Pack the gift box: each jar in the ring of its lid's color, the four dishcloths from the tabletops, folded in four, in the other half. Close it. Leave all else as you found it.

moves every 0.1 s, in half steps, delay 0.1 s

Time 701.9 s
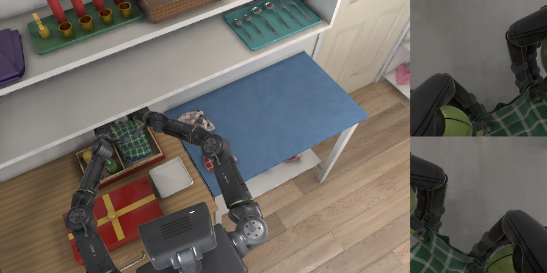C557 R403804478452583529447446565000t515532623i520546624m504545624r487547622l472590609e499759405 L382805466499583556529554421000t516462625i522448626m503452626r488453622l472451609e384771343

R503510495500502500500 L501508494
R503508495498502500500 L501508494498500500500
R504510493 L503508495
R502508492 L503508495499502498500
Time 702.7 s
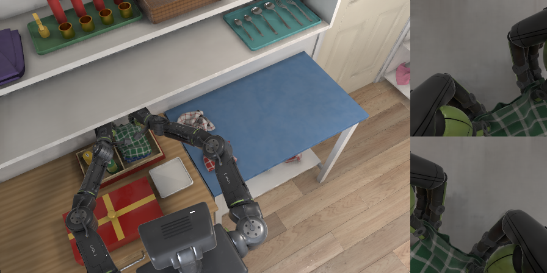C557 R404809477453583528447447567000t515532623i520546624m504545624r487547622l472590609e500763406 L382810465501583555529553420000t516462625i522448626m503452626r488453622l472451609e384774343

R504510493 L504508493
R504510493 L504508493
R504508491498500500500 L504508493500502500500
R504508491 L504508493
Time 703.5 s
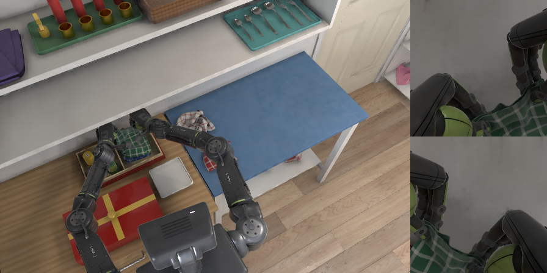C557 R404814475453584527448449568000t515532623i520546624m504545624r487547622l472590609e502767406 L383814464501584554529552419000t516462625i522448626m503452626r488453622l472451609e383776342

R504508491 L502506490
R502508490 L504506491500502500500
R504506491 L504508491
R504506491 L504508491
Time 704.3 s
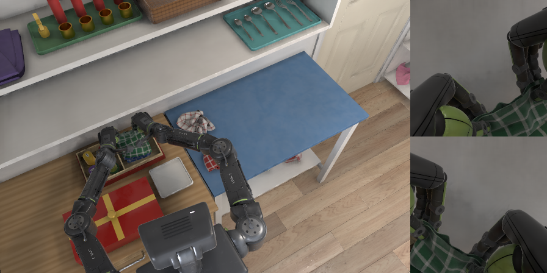C557 R406818473454584528448449569000t515532623i520546624m504545624r487547622l472590609e506771407 L384818461502584554528552419000t516462625i522448626m503452626r488453622l472451609e381780340

R506506491 L505506489e498500500
R504506491 L505506489
R504506491e502504499 L506506491500502500500
R505506489e498504501 L504508491
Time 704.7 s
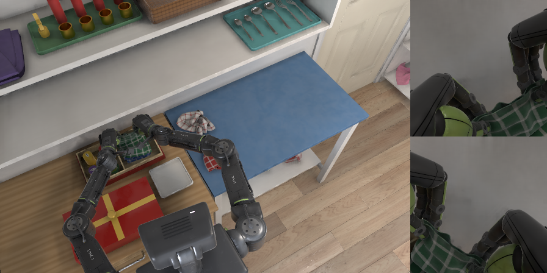C557 R407820471454584528449449569000t515532623i520546624m504545624r487547622l472590609e507773407 L385820460502584554528552419000t516462625i522448626m503452626r488453622l472451609e380780339

R505504489 L505506489
R505504489 L505506489
R506506491502502500500 L505506489
R506506491 L504504491
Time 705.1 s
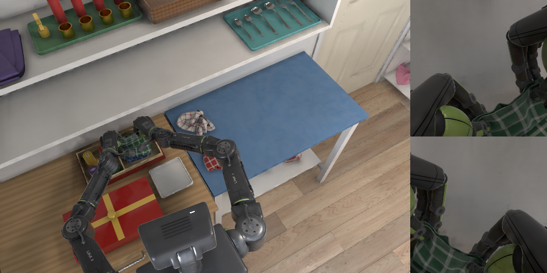C557 R407822470454584528449449569000t515532623i520546624m504545624r487547622l472590609e509774408 L386822458502584554527551419000t516462625i522448626m503452626r488453622l472451609e379782338

R507506489 L506504491
R505502489 L507504489
R505504489 L505504489502502500500
R505504489 L505504489
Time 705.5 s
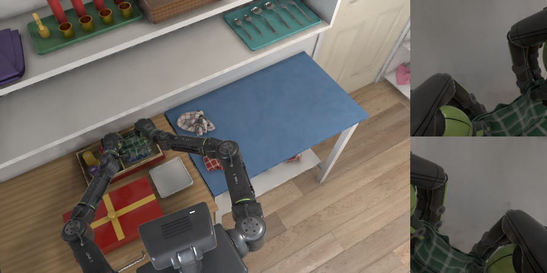C557 R408823468454584529449448569000t515532623i520546624m504545624r487547622l472590609e511776408 L387824457502584554527552419000t516462625i522448626m503452626r488453622l472451609e378784337

R505506489 L505504489
R505504489 L505504489
R506504491 L505504489
R507504489502502500500 L507504489
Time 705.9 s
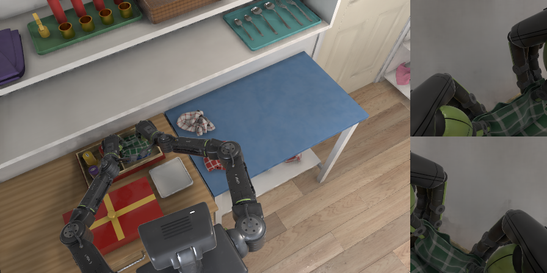C557 R409825466454584529449448569000t515532623i520546624m504545624r487547622l472590609e513778408 L387825455502584555527552419000t516462625i522448626m503452626r488453622l472451609e377786335

R507504489 L507504489
R505504489 L504504491
R504502491 L504504491
R506504491 L505506489
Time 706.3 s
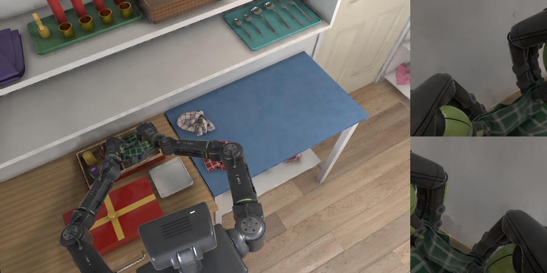C557 R410826464454584530450448569000t515532623i520546624m504545624r487547622l472590609e515780408 L388826453502584555526552419000t516462625i522448626m503452626r488453622l472451609e376787334

R507504489 L505504489502502500500
R505504487 L505504489
R505504489 L505504489
R504504491 L504504491
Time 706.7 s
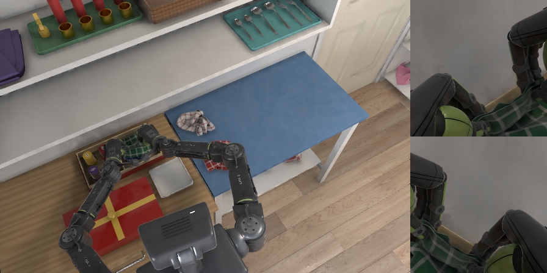C557 R411828462454584530450448569000t515532623i520546624m504545624r487547622l472590609e516781408 L389828451503583555526553419000t516462625i522448626m503452626r488453622l472451609e375789332

R504502493501500502500 L504500493
hold
R500498498500500500500 L500498498
R500498498
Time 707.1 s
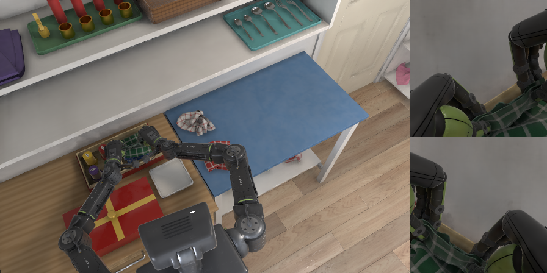C557 R412828461453583531450447569000t515532623i520546624m504545624r487547622l472590609e518783407 L390829451503583555526553419000t516462625i522448626m503452626r488453622l472451609e375790331

hold
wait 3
R500496500
hold
hold
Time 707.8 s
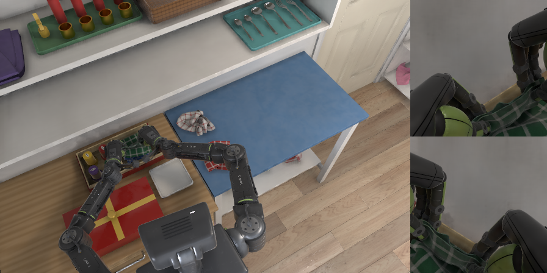C557 R412828462453583530450447569000t515532623i520546624m504545624r487547622l472590609e517783408 L390829451503583555526553419000t516462625i522448626m503452626r488453622l472451609e375790331

hold
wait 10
R504498493 L504498491
R508500485 L508500483
R510500482 L508500481
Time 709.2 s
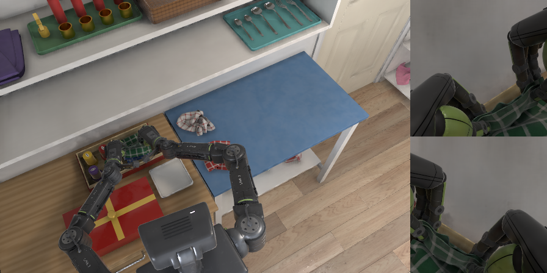C557 R412828461454583530450447569000t515532623i520546624m504545624r487547622l472590609e518783408 L390829450503583555526553419000t516462625i522448626m503452626r488453622l472451609e375791331

R508500483e506498501 L510498484
R505498489 L507498489
hold
hold
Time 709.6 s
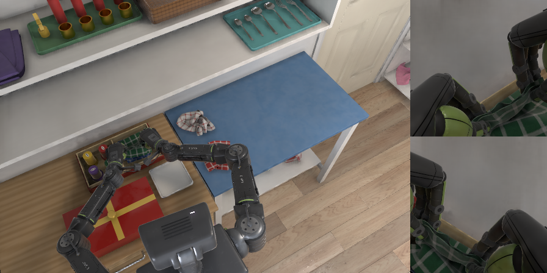C557 R414829459454583530450447569000t515532623i520546624m504545624r487547622l472590609e520783408 L392829447503583555526553419000t516462625i522448626m503452626r488453622l472451609e373792329

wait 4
L500496498
hold
hold
L500498498
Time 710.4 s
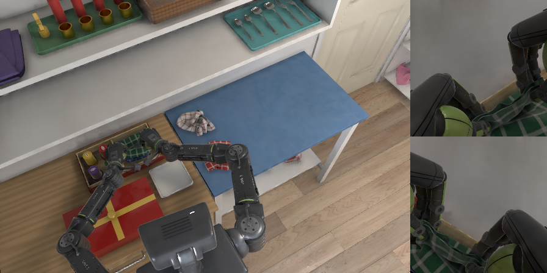C557 R413829459454583530450447569000t515532623i520546624m504545624r487547622l472590609e520783408 L392829447503583555526553419000t516462625i522448626m503452626r488453622l472451609e373792329

hold
Rt501510497i500494497m500499499r500501500l500499500 Lt501483494i498510497m501504498r500499500l500499500
Rt500504499i501504501m499507501r500505500l500493502 Lt500493497i499501499m501496499r499492501l499493501
Rt500496501i501517502m499519502r498516501l500489501 Lt500507499i499488501m500485501r499484501l499483501
Rt500492501i500521502m500522501r500517500l501484500 Lt500514499i499484500m501482500r500481501l500480500
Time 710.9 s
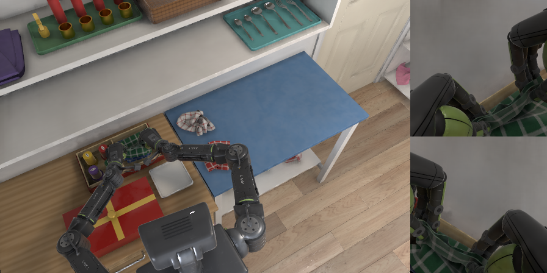C557 R413829459454583530450447569000t515533623i521549625m504548625r487550621l472586610e520783408 L392829447503583555526553419000t515462625i521448626m504450625r487449622l472447610e373792329

Rt500491501r499516500 Lt500515499i500481499m501485499r501488499
Ri500510500m500509500r500509500 Lt500510500i500492497m500490499r501492499
Ri500504499r501506500 Li500495499m500495500r500495499l501497500
Rr501503500l500499500
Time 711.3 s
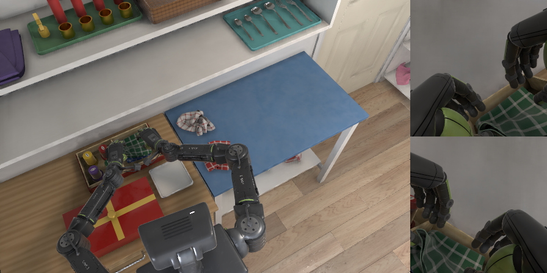C557 R413829459454583530450447569029t515525624i521568626m504569626r486568622l473572609e520783408 L392829447503583555526553419029t515476624i521432625m504432625r488433622l472430609e373792329

hold
Lt500499500
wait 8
R507494489498500500500 L507494489498500500500
R513490480497500497500 L513490478497500497500
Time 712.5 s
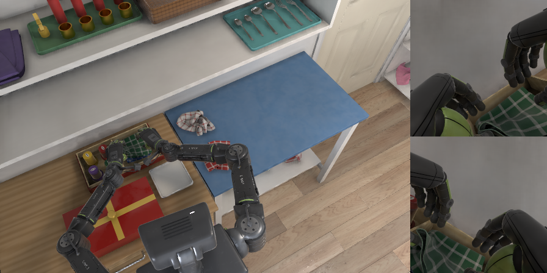C557 R414829458454583530450447569030t515524624i521569625m504569626r488570622l473572609e520783408 L392829447503583555526553419030t515476624i521431626m504430626r487430622l473428610e373792329

R518486475495500497500 L516484475495500497500e487480495
R518482475495500497500 L516482475495500497500
R518478477493500496500 L516478475492498498500
R513476478493498496500 L516478477491498496500
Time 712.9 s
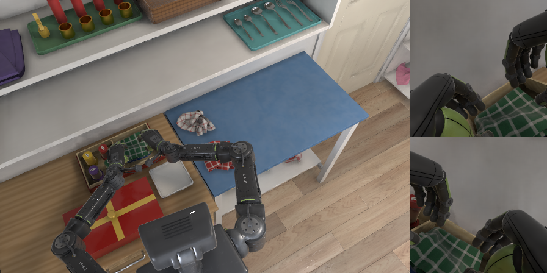C557 R417826454455585527449451571030t515524624i521569625m504569626r488570622l473572609e524779409 L395826442505585552527549417030t515476624i521431626m504430626r487430622l473428610e370789327

R512474482493498496500 L513474480493498496500
R512474482493498496500 L510472482493498496500
R510470484493498496500 L512470484493498496500
R509466486493498496500e503456503 L509468486493500496500
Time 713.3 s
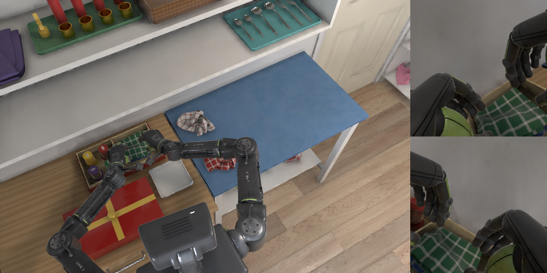C557 R420821450457588522447456573030t515524624i521569625m504569626r488570622l473572609e527773409 L398821438506588547530543415030t515476624i521431626m504430626r487430622l473428610e368785326

R507466487493498496500e503456503 L509466486493500496500
R507468489495498495500 L507466487492500498500
R507466489495498495500 L507466489494500499500
R509466490493500496500 L507468487495498497500
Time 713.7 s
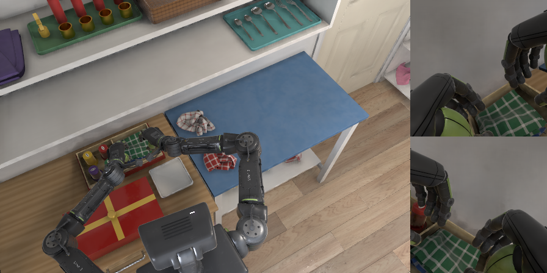C557 R421814447460590517445461574030t515524624i521569625m504569626r488570622l473572609e528765409 L400814436508590542531538413030t515476624i521431626m504430626r487430622l473428610e367779326

R509466488493500496500 L507466487495498497500
R507468487495498497500 L507466487493500496500
R507468487495498497500 L507466489493500496500e499468504
R507466489493500496500 L507466489495500497500
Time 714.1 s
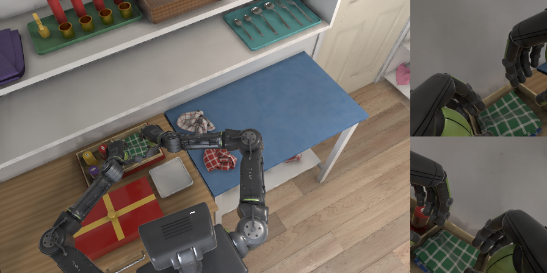C557 R423808445462592512444466575030t515524624i521569625m504569626r488570622l473572609e530759409 L402808433511592538533533412030t515476624i521431626m504430626r487430622l473428610e366775326

R505470489495500497500 L507472489495500497500
R504478491497498497500 L504478491
R503488495 L503488495498500500500
hold
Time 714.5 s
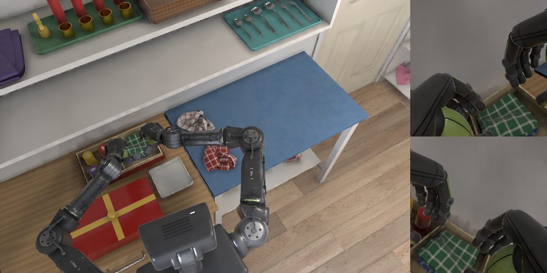C557 R424803444464593509442470576030t515524624i521569625m504569626r488570622l473572609e531754408 L403803432512593535533530411030t515476624i521431626m504430626r487430622l473428610e366770326

hold
hold
R507496487499500498500t500495500i500505500m500505499r500505500l500505500 L500496484498500501500t500503500i500497500m500498500r500498500l500497500
R516496475499500494500e505484497 L501494467493500503500
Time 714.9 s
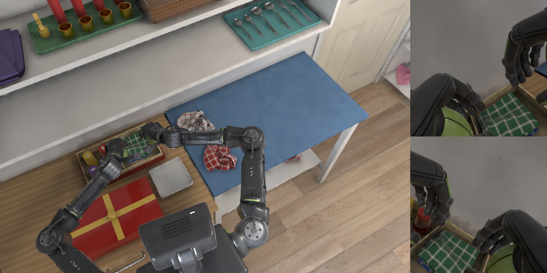C557 R424803444464593508442471576031t515524624i521569625m504570626r488570622l473572609e531754408 L403803432512593535533529410030t515476624i521431626m504430626r487430622l473428610e366769327

R526492461498500489500 L500492447489500504500
R534492450497500485500 L499490432487500505500
R540492444496500483500 L499492424485500505500
R542492442496500483500 L502492422484500507500
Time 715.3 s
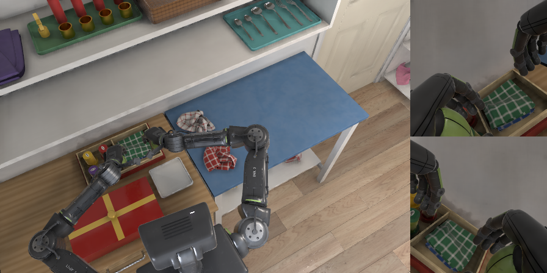C557 R431802435472596507440477577040t515519624i521574625m504574625r487575622l473577609e534750407 L403802420509596527533523408035t515478624i521428626m504428626r487428622l473426610e363767322

R542492442496500483500e517472490 L500492420482500506500e480474471
R540492442496500483500 L501490418482500506500
R542492442496500483500 L501490418482500506500
R540492444496500483500 L502492422482500506500
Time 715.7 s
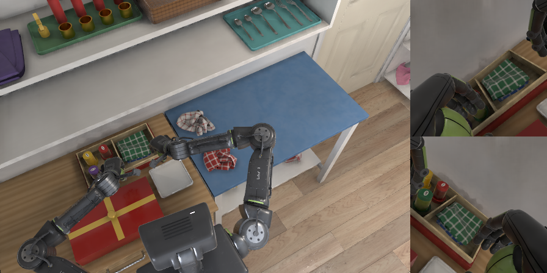C557 R440800423484599504438487578040t515519624i521574625m504574625r487575622l473577609e539745405 L403800402505599516532513406035t515478624i521428626m504428626r487428622l473426610e358762315

R537492447496500483500 L500494428485500505500
R533494454495500485500 L500494436487500505500
R527494463496500489500e502482492 L500494447487500503500
R522494468498500491500e502482492 L502494457489500504500
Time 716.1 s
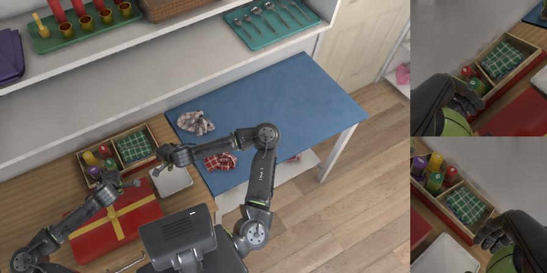C557 R448799412495600501437496578040t515519624i521574625m504574625r487575622l473577609e541741403 L403799387501600505532504405035t515478624i521428626m504428626r487428622l473426610e356759308

R516496475498500491500 L501494469493500503500
R512498482 L501496478496500501500
L501498488
L501500494498500501500
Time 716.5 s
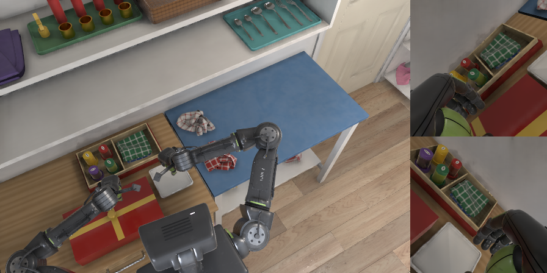C557 R451799408500600500437500578040t515519624i521574625m504574625r487575622l473577609e542738402 L403799381500600501532501405035t515478624i521428626m504428626r487428622l473426610e355758306

hold
hold
B500499500
B498492500
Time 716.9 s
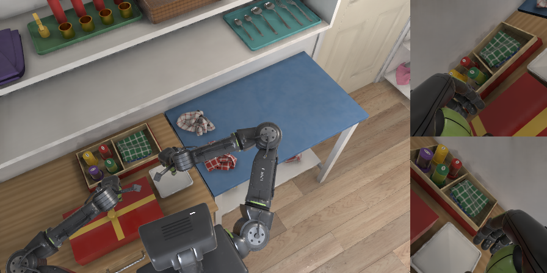C557 R451799408500600500437500578040t515519624i521574625m504574625r487575622l473577609e542738402 L403799381500600500532500405035t515478624i521428626m504428626r487428622l473426610e355758306

B494479500
R508496500500500500500 B491465501
R516496502 B488454501
B486448500
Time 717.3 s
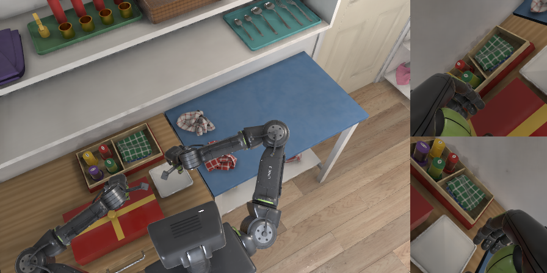C557 R461799410500600500437500578040t515519624i521574625m504574625r487575622l473577609e550738404 L412799383500600500532500405035t515478624i521428626m504428626r487428622l473426610e363758308

B486447500
B487451501
B490459501
B493471500
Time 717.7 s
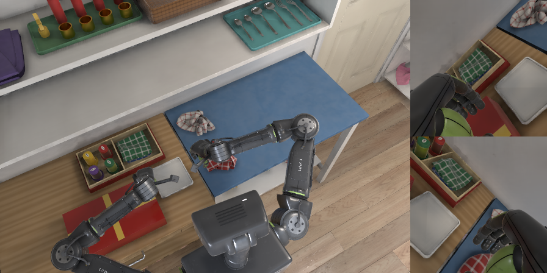C557 R485799416500600500437500578040t515519624i521574625m504574625r487575622l473577609e572738410 L436799389499600500533500405035t515478624i521428626m504428626r487428622l473426610e385758313

B496485500
B498493500
L493498494 B499488500
B499477501
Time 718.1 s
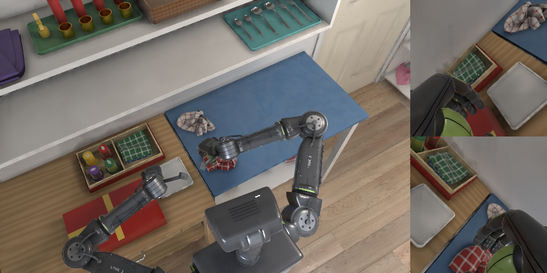C557 R490799417500600500437500578040t515519624i521574625m504574625r487575622l473577609e580738412 L442799391500600500533500405035t515478624i521428626m504428626r487428622l473426610e393758315

B498465501
B496454500
B495447500
B495443501
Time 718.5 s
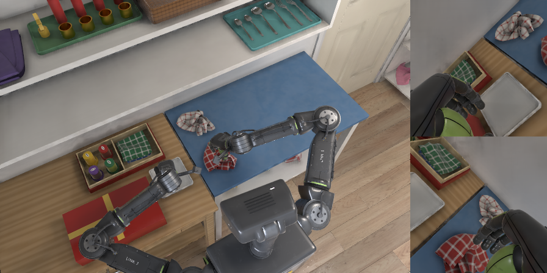C557 R505799425500600500437500578040t515519624i521574625m504574625r487575622l473577609e594738418 L457799398500600500533500405035t515478624i521428626m504428626r487428622l473426610e407758322

B496440501
B496440501
B496443501
B495447500
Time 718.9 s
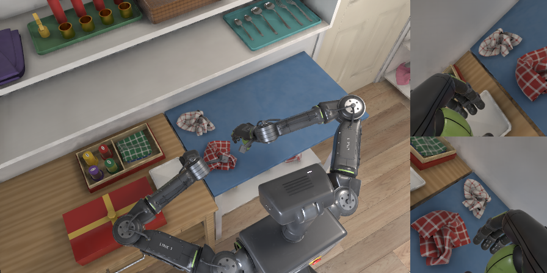C557 R525799434500600500437500578040t515519624i521574625m504574625r487575622l473577609e616738429 L477799407500600500533500406035t515478624i521428626m504428626r487428622l473426610e429758331

B496453500
B497462500
B498473501
B499484500
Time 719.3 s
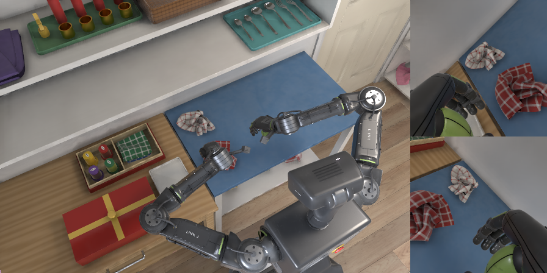C557 R546799443499600500437500578040t515519624i521574625m504574625r487575622l473577609e634738437 L498798416499600500533500406035t515478624i521428626m504428626r487428622l473426610e448758339

hold
hold
hold
hold
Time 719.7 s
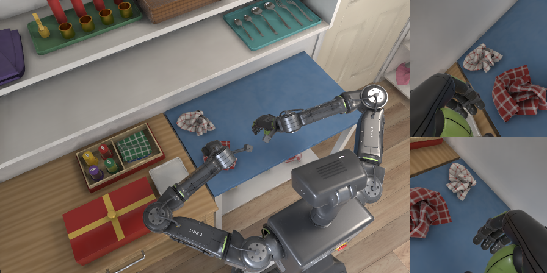C557 R547799444500600500437500577040t515519624i521574625m504574625r487575622l473577609e637738439 L499799417500600500533500406035t515478624i521428626m504428626r487428622l473426610e451758341

hold
hold
hold
hold
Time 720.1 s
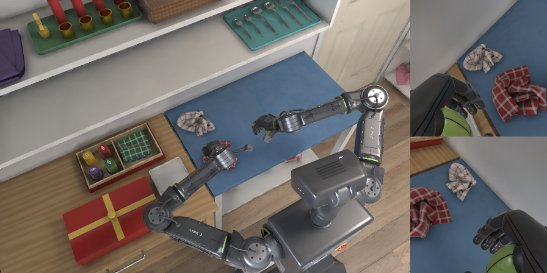C557 R547799444500600500437500578040t515519624i521574625m504574625r487575622l473577609e638738439 L499799417499600500533500406035t515478624i521428626m504428626r487428622l473426610e451758341

R493508494503494505500
R488520489508490510500
R485532486511486513500
R479540485515480516500
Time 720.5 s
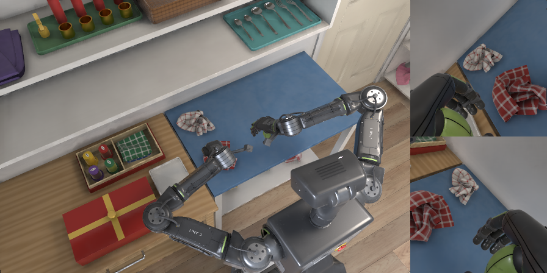C557 R545802443495600504433494574040t515519624i521574625m504574625r487575622l473577609e638740440 L499799417500600500533500406035t515478624i521428626m504428626r487428622l473426610e451758341

R475544484516478518500
R475542482516480520500
R475542482514480520500
R477544482514478520500e500554508
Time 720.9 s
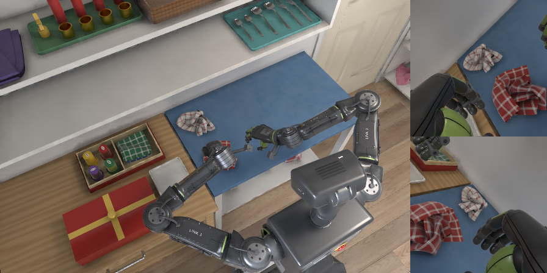C557 R540810440483598512425479563040t515519624i521574625m504574625r487575622l473577609e638749442 L499799417500600500533500406035t515478624i521428626m504428626r487428622l473426610e452758341

R478544487516478520500
R478544489516478520500
R478546491513482522500
R477552493512484521500
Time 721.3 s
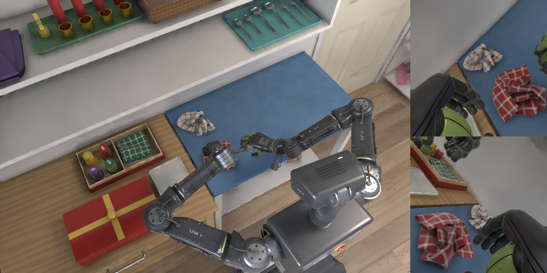C557 R534821438465592519420460545040t515519624i521574625m504574625r487575622l473577609e638762444 L499799417500600500533500406035t515478624i521428626m504428626r487428622l473426610e452758341

R479554495510484521500e503574495
R480552497510484521500
R482548498508486520500
R486540499507488516500
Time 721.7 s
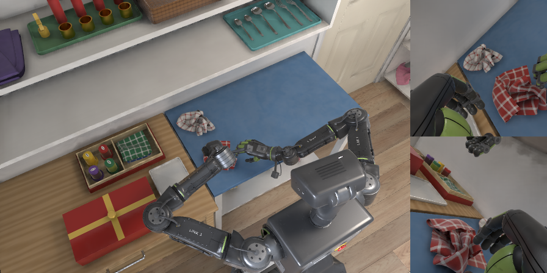C557 R529833437450584520422446533040t515519624i521574625m504574625r487575622l473577609e639778443 L499799417500600500533500406035t515478624i521428626m504428626r487428622l473426610e452758341

R490530498507492514500
R494518499504494509500
R498508500
hold
